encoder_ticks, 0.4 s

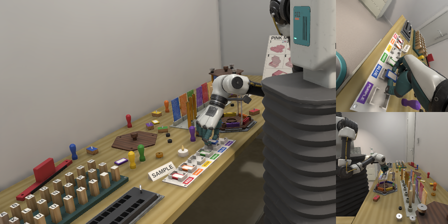R joints -20 6 132 23 -77 -41, 311 -193 23, 10 -10 -99, 72 69 0, 13, tips 17 25 107, 18 62 107, 6 44 67, -10 42 59, -22 41 54. Torso joints 385. Base. Camera 625 921 546, -14 -94 -32, -98 18 -10
1815,2114,3550,2315,1174,1576,13,17,25,107,18,62,107,6,44,67,-10,42,59,-22,41,54,385,0,0,2048

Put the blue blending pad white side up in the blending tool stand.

1812,2101,3535,2299,1187,1579,10,16,27,106,19,59,106,6,44,67,-10,41,60,-21,41,54,385,0,0,2048
